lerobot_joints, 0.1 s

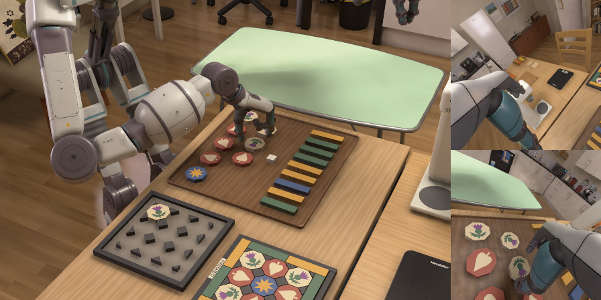R joints 65 23 -72 121 36 -72 18, 464 173 51, 0 0 -100, 40 92 0, 43, tips 21 15 153, 21 101 155, 9 54 93. L joints 93 49 -31 106 58 -106 33, 740 325 499, 0 0 -100, -100 0 0, 119, tips 22 14 152, 30 -130 154, 6 -130 154. Torso joints 464. Camera 1594 -889 1135, -62 52 -59, 65 76 -1
{"right_j1.pos": 65.0, "right_j2.pos": 22.8, "right_j3.pos": -72.3, "right_j4.pos": 121.0, "right_j5.pos": 36.4, "right_j6.pos": -71.5, "right_j7.pos": 18.0, "right_grip.pos": 36, "right_thumb_x.pos": 21.3, "right_thumb_y.pos": 14.6, "right_thumb_z.pos": 153.3, "right_index_x.pos": 21.2, "right_index_y.pos": 101.1, "right_index_z.pos": 154.7, "right_middle_x.pos": 8.9, "right_middle_y.pos": 54.4, "right_middle_z.pos": 92.7, "left_j1.pos": 93.2, "left_j2.pos": 48.5, "left_j3.pos": -31.0, "left_j4.pos": 105.6, "left_j5.pos": 58.0, "left_j6.pos": -105.5, "left_j7.pos": 33.4, "left_grip.pos": 100, "left_thumb_x.pos": 21.5, "left_thumb_y.pos": 13.7, "left_thumb_z.pos": 151.9, "left_index_x.pos": 29.9, "left_index_y.pos": -129.6, "left_index_z.pos": 153.6, "left_middle_x.pos": 5.8, "left_middle_y.pos": -130.1, "left_middle_z.pos": 154.5, "t1.pos": 464.5}

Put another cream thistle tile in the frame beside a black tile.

{"right_j1.pos": 64.7, "right_j2.pos": 22.9, "right_j3.pos": -72.4, "right_j4.pos": 120.8, "right_j5.pos": 36.0, "right_j6.pos": -71.3, "right_j7.pos": 18.0, "right_grip.pos": 36, "right_thumb_x.pos": 21.2, "right_thumb_y.pos": 14.1, "right_thumb_z.pos": 153.3, "right_index_x.pos": 21.2, "right_index_y.pos": 101.6, "right_index_z.pos": 154.7, "right_middle_x.pos": 8.9, "right_middle_y.pos": 54.4, "right_middle_z.pos": 92.8, "left_j1.pos": 93.2, "left_j2.pos": 48.5, "left_j3.pos": -31.0, "left_j4.pos": 105.6, "left_j5.pos": 58.0, "left_j6.pos": -105.5, "left_j7.pos": 33.4, "left_grip.pos": 100, "left_thumb_x.pos": 21.5, "left_thumb_y.pos": 13.7, "left_thumb_z.pos": 151.9, "left_index_x.pos": 29.9, "left_index_y.pos": -129.6, "left_index_z.pos": 153.6, "left_middle_x.pos": 5.8, "left_middle_y.pos": -130.1, "left_middle_z.pos": 154.5, "t1.pos": 464.5}
